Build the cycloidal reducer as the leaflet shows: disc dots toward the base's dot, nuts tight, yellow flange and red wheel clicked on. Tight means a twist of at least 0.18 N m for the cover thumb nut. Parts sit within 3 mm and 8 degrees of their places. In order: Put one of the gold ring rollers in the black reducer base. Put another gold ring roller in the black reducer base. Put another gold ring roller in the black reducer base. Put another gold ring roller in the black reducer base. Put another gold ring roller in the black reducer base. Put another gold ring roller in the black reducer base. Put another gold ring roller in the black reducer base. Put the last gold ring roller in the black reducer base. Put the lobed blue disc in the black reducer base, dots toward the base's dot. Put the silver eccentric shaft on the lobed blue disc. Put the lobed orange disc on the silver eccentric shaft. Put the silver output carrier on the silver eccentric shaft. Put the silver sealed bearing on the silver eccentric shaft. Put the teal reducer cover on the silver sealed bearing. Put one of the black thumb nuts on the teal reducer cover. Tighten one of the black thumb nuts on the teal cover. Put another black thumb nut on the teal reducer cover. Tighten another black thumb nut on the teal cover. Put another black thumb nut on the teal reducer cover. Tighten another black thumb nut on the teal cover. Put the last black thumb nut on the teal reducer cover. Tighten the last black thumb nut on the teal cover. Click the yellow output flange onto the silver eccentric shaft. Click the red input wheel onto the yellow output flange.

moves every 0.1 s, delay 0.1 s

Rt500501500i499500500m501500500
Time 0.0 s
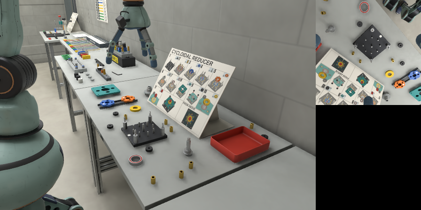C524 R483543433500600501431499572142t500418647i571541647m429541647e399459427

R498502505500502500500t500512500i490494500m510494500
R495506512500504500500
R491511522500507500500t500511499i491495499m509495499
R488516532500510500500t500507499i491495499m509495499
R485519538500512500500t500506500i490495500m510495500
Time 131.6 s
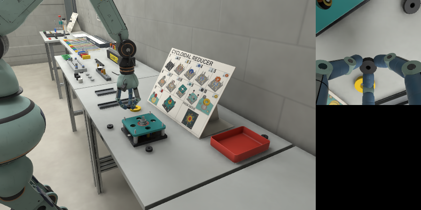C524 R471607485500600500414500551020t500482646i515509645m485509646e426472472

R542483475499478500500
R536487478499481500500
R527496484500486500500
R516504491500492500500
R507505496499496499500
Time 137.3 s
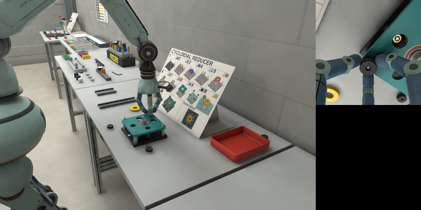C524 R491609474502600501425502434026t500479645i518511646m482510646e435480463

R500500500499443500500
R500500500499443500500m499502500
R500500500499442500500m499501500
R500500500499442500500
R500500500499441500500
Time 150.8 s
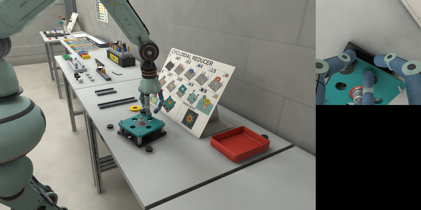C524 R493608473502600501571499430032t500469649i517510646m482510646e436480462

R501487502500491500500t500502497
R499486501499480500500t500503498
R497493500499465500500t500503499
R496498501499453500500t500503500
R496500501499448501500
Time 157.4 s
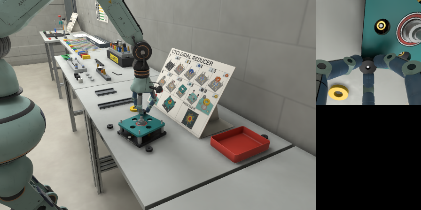C524 R484608475499600500405499468020t500481645i515509645m485509646e433477464

hold
hold
R500499500500498500500t500510495i486493493m513491492
R500499500500495500500t500503499i495498498m505497498
R500500501500488500500t500499500i501500500m499501500
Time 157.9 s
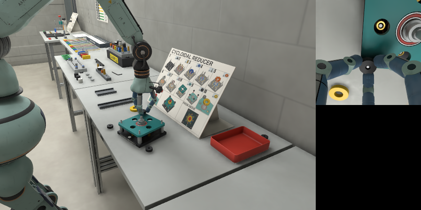C524 R484608475499600500406499467020t500481645i515509645m485509646e433477464

R500500501500479500500t500497500i503501500m498502500
R500500500500463500500t500496500i503501500m497502500
R500500500500449500500
R500500500500442500500t500499500
R500500500500441500500i502501500m498501500
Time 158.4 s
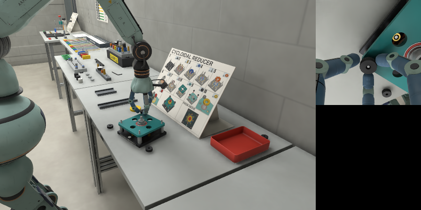C524 R484608475500600500446499416028t500477646i518511646m481511646e433477464

R500500500501441500500t500499500i503501500m498502500
R500500500501441500500t500498501i503501501m498502501
R500500500500441500500i502501501m498501501
R500500500500441500500
R500500500500442500500m499500500
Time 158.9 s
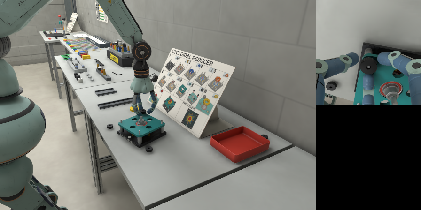C524 R484608475500600500552500414034t500475646i521512647m479513647e433477464

R500500500500442500500
R500500500500442500500
R500500500500441500500
R500500500499442500500
R500500500499441500500
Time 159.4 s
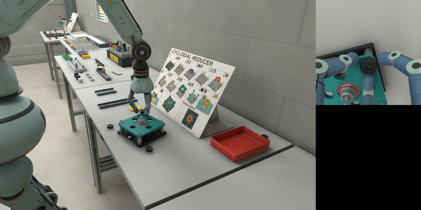C524 R484608475500600501600500508034t500475646i521512647m478513647e433477464

R500500500500442501500
R500500500500441501500
R500500500500441500500
R500500500500442500500
R500500500500441500500
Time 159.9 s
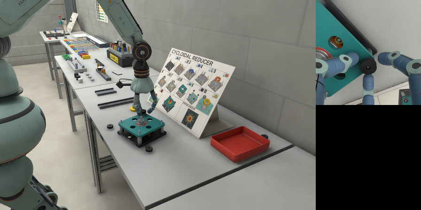C524 R484608475500600500537500593034t500475646i521512647m478513647e433477464

R500500500500441500500
R500500500500441500500
R500500500500442500500
R500500500500441500500
R500500500500442500500
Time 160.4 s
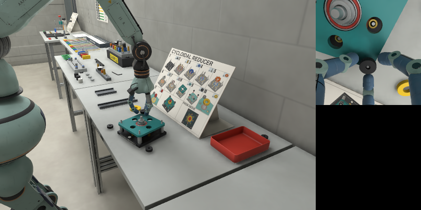C524 R484608475499600500433499574034t500475646i521512647m478513647e433477464

R500500500500442500500
R500500500500445500500
R500500500500466500500
R500500500500488500500
hold
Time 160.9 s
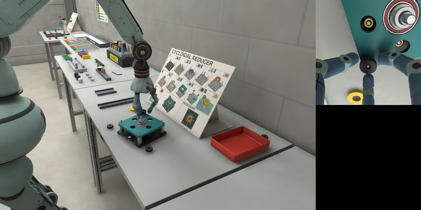C524 R484608475499600500400499499034t500475646i521512647m478513647e433477464

hold
R500500500500502500500t500505500i495498500m505497500
R500500500500504500500
R500500500500512500500t500505500i495497500
R500500500500522499500t500501499i498499499m502499499
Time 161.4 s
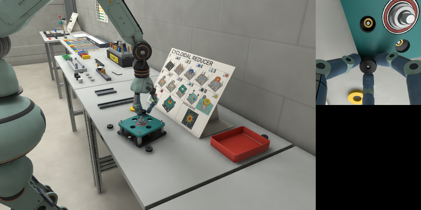C524 R484608475499600500400499503026t500479647i518511647m482510647e433477464

R500500500500537499500t500506498i493496497m507496497
R500500500500550500500t500511495i485492492m514492492
R500500500500558500500t500515494i482490490m518489490
R500500500500558500500t500515493i481490489m518488489
R500499500500558500500
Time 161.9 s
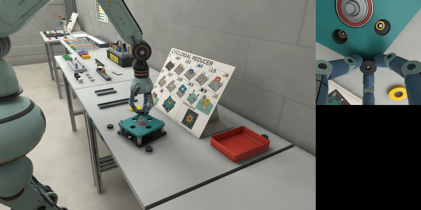C524 R484608475500600500436500577020t500482646i516509646m485509646e433477464

R500499500500558500500
R500499500500559500500
R500499500500559500500
R500500500500559500500
R500500500501558500500
